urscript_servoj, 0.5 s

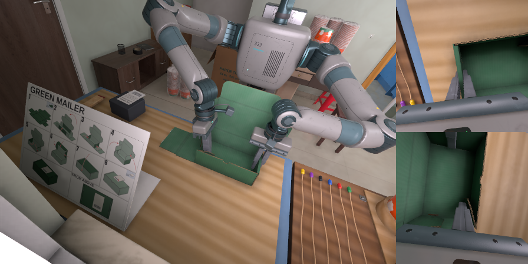R joints 109 24 -125 98 -72 46 -27, 636 -65 45, 7 26 -96, 100 0 8, 0. L joints 75 31 -77 105 -101 98 74, 581 123 32, 0 0 -100, 3 -100 0, 9. Torso joints 606. Base. Camera 1110 28 585, -71 -22 -67, -40 91 13
servoj([1.8938, 0.4194, -2.1883, 1.7141, -1.2621, 0.8004, -0.4796]) # right
rq_move(255) # right
servoj([1.3160, 0.5394, -1.3482, 1.8401, -1.7655, 1.7091, 1.2933]) # left
rq_move(238) # left
set_torso([0.606])
set_base([0.000, 0.000, 0.0000])

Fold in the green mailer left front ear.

servoj([1.9340, 0.6184, -2.1626, 1.7778, -1.1249, 0.8680, -0.5154]) # right
servoj([1.3166, 0.5391, -1.3481, 1.8380, -1.7617, 1.7107, 1.2881]) # left
rq_move(254) # left
